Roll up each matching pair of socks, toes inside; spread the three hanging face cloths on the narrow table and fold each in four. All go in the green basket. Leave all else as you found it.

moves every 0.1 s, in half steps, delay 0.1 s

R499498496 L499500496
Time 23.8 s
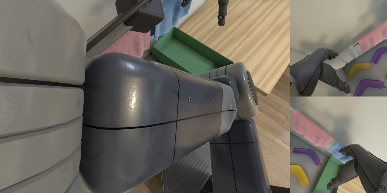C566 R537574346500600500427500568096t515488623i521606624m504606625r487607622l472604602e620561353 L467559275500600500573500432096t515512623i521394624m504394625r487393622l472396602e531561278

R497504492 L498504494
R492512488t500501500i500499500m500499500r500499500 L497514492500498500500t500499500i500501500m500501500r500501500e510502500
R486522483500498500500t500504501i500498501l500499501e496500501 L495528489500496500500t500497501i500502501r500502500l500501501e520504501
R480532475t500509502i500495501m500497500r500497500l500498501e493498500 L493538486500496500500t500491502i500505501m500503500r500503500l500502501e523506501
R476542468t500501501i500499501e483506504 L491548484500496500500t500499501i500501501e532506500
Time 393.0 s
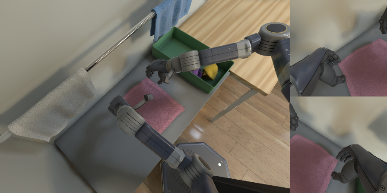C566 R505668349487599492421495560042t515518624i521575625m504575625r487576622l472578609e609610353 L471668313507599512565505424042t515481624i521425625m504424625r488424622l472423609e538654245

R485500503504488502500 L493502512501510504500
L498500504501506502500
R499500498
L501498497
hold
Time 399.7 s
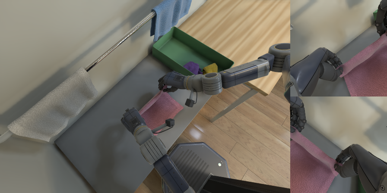C566 R520670332468595508420469552001t517542622i521560626m504558625r488554622l472555610e632628341 L486669298490595530557530424001t517457621i521440625m504441625r488446622l473444609e538666202

R535522462507500510500 L535522462510500508500
R531524467508500509500e544532451 L531524464512500507500
R529524471507500507500e536520461 L527526469508500504500
R525524473e531514467 L525526473504500502500
R521526478502500503500e526512468 L523526477504500502500
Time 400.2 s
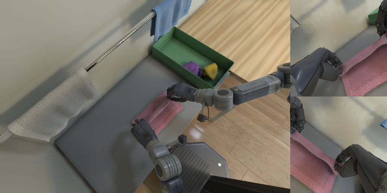C566 R528676323461591513423460550001t517543622i521560626m504558625r488554622l472555609e643636328 L494676289484591538555540426001t517457621i521440625m504441625r488446622l473444609e526661175

R518526480e523510470 L520526479
R518524483501500502500e521508474 L516526482503500501500
R514522485501500502500 L513522484
R509518489 L509518489m500504498
R507514493 L507514493
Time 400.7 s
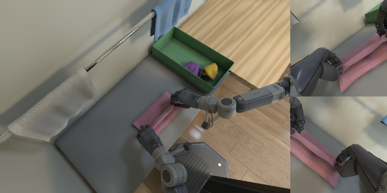C566 R532682319459590515424458550001t517543622i521560626m504558625r488554622l472555610e648639321 L498682285483590540554542427001t517457621i521440625m504441625r488446622l473444609e525657168

R505510497e503498501 L504510495
R503506498e498494508 L502506496
Re498496508 L501502497501500502500
hold
hold
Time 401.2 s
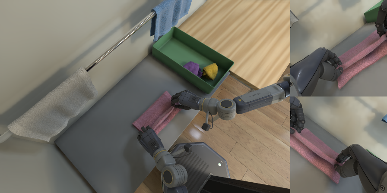C566 R532684319460590514424458550001t517543622i521560626m504558625r488554622l472555610e648638322 L499684285483590540554542427001t517457621i521440625m504442625r488446622l473444609e526656167

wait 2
R501500497501500502500
hold
R502498499500500500500 L502498496499500498500
R503498498499500498500t499507498i500491497m500496499 L504498495
R505498497498500497500t499506498i500492497m500497499 L504500495497500499500
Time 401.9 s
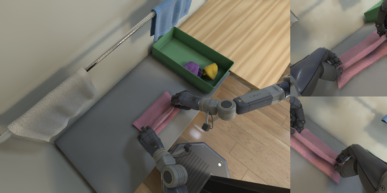C566 R533684319459590514424458550001t517543622i521560626m504558625r488554622l472555609e648638322 L499684285484590539555542427001t517457621i521440625m504442625r488446622l473444609e525656167

R504498495498500497500t499504499i500493498l500501500 L504500495497500499500t499494498i499508498m500503499r500499500l500499500
R504498495498500497500t498499500i500496498m500499499r500503500l500504500 L505498497496500498500t499500501i500505499m500501500r500497500l500497500
R505498494498500497500t498490502i500502500m500504500r500509500l500506500 L507498495t498510502i500499499m500496500r500492500l500492500
R505498494498500497500t498488502i500504500m500505500l500509500 L504498495498500497500t498513503i500497500m500495500r500492500l500491500
R504498495498500497500t498486502i500507500m500509500r500509500l500510500 L504496495495500496500t498516502i500493500m500491500r500491500l500490500
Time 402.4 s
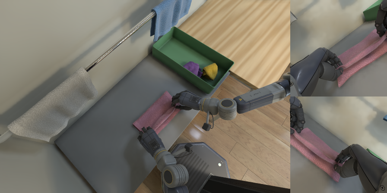C566 R534684317463592512423462551012t516534624i521562626m504561625r487561622l472561610e648637323 L500684284485592536555538426011t516465623i521439625m504439625r488439622l473437609e525656167

R504496495497500495500i500506500m500506500r500507500 L507496495495502496500m500494500r500493500
R504496495497498495500t500493500i500506500m500506500r500507500l500507500 L505496497496500498500t500508500i500493500m500494500r500493500l500493500
R504496495497500495500i500504500r500506500l500505500 L504498495495500496500t500503500i500496500l500496500
R504496495497500495500t500495500i500506500m500506500r500506500l500507500 L505496497495500496500t500505500i500494500m500495500r500494500l500494500
R504494495497500495500t500496500i500504500m500504500 L504494495496500498500m500496500
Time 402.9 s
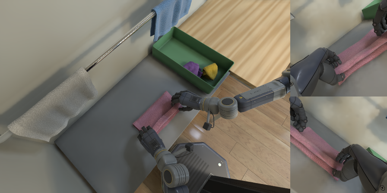C566 R535683316467594509421467552032t515524624i521570625m504570625r487571622l472572610e646635326 L501683283489594532556532424032t515477624i521430625m504430625r488429622l473427609e525657168

R502494496497500495500t500494500i500506500m500506500r500506500l500506500 L502492496496500498500t500506500i500494500m500494500r500494500l500494500
R502494496497500495500 L502494496495500496500
R502490499495500493500t500494500i500506500m500506500r500506500l500506500 L502490499494500495500t500506500i500494500m500494500r500494500l500494500
R500484500493500490500 L498484501490500492500i500496500l500496500e500514529
R498476501493500486500t500494500i500505500m500506500r500506500l501506500 L498476501486500490500t500506500i500495500m500494500r500494500l500495500
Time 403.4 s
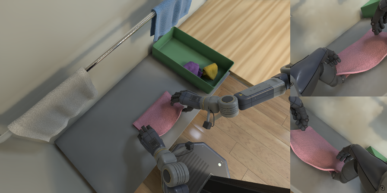C566 R535681316474596504419475553048t515516624i521578626m504579625r487579622l472581610e643633331 L501681282493596526558525422048t514485624i521421625m504422625r488421622l473419610e525659172

R498466501491500484500r500504500 L498466501485500489500
R498460501489500483500 L497460502483500490500
R498458504488500482500i500501500 L496458501482500488500i500499500
R498460508489500483500e463462542 L491460501482500488500
R498462511490500485500 L486462500485500489500
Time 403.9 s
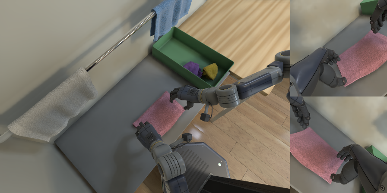C566 R535672317488599496417493555055t515512624i521582626m504582625r487583622l473585610e633625342 L501672282504599512559507420055t514489624i521418625m504418625r488417622l472416609e536666197

R498468511491500487500 L487468499487500492500
R498476508494500492500 L489476498491500494500
R501484504497500495500 L493486497495500496500
hold
L501498497
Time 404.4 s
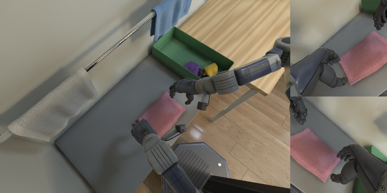C566 R535665320497599490416503555055t515512624i521582626m504582625r487583622l473585610e629619346 L498665282510599503560497420056t514489624i521418625m504418625r488417622l473416609e542666214

hold
hold
R495500496500496500500 L494498495
R492498496500490500500m500499500l500499500 L486498490
R490498492500484500500 L478496486
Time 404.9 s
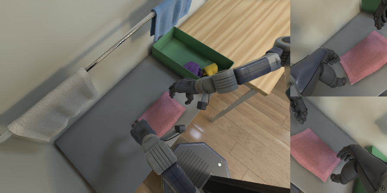C566 R534665319498599489414504551055t515512624i521582626m504582625r487583622l473585610e629619346 L497665281510599503560497420056t515489624i521418625m504418625r488417622l473416609e542666215

R485500489501478502500t500501500r500499500 L470494481
R480500485501472502500 L464494476501500502500
R477500484502470499500i500499500 L463494474
R476500483502470499500m500499500e475474517 L461492475501500502500
R474500479500468500500r500499500l500499500 L463494477
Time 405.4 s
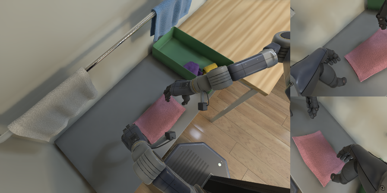C566 R529666316501600490404503528054t515512624i521581626m504581625r487582622l473584610e624614349 L487663276509599504560498420056t515489624i521418625m504418625r488417622l473416609e541665219

R474500479500468500500t500501500 L465494478
R473500478501470502500r500499500 L466494479501500502500e496494529
R473500478501470502500t500505500i500497500m500498500 L466494479
R471500476500468500500t500501500i500499500m500499500r500499500l500499500 L469494480503500501500
R471502476500468500500t500505500i500497500m500498500 L472496480
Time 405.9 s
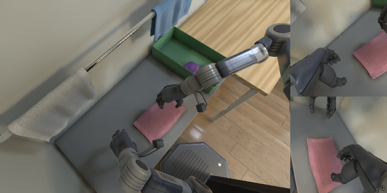C566 R521666310504600491400503497049t515515624i521579626m504580625r487581622l473583610e615610352 L477662270509599506560499420056t515489624i521418625m504418625r488417622l473416609e538663226

R470502474500470500500t500499500i499500500m500499500 L473496482t500499500m500501500r500501500
R468504471500470500500i499500500e450490505 L474496484
R465506470500468500500i500501500e446492503 L475496485501500502500m500500501r500502500l500501500
R459512465503468501500e438502498 L477496484t501495500i500503500m500501500
R455518458503470501500e432510493 L477496484t500498500i500502500m500502500r500502500l500502500
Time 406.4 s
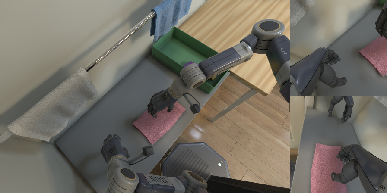C566 R510669301507600494407504464049t515515624i521579626m504579625r487580622l473582610e600608353 L469661266508599506560500420052t515486624i521420625m504419625r488419622l473417610e535661231

R452524455500470500500e427518485 L475496485t501495500i500503500
R452528455500468500500r500499500e429520481 L477496487t500499500m500503500r500502500l500502500
R455530456500468500500e431522477 L480496489t500496500i500503500m500501500
R458530461500470500500e439522474 L483496490t500499500i500502500m500502500r500502500l500502500
R467530469500470500500e448524473 L489496491t500496500i500503500
